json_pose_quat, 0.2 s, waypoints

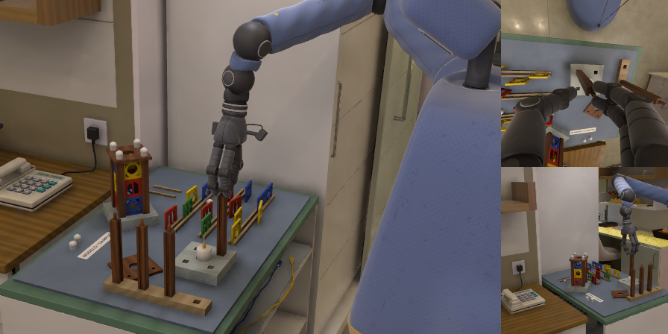R 635 -93 218, -4 21 -98, -25 94 21, 26, tips 0 -25 176, 15 23 176, -15 24 177. Base. Camera -287 1128 930, 53 -75 -39, -81 -58 4
{"arm": {"position": [0.635, -0.093, 0.218], "rotation": [0.007, 0.128, -0.986, -0.106], "gripper": 0.026, "thumb": [0.000, -0.025, 0.176], "index": [0.015, 0.023, 0.176], "middle": [-0.015, 0.024, 0.177]}, "base": [0.000, 0.000, 0.000]}

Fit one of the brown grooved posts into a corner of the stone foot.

{"arm": {"position": [0.636, -0.096, 0.227], "rotation": [0.009, 0.134, -0.987, -0.086], "thumb": [0.000, -0.024, 0.177], "index": [0.015, 0.025, 0.181], "middle": [-0.015, 0.024, 0.180]}}
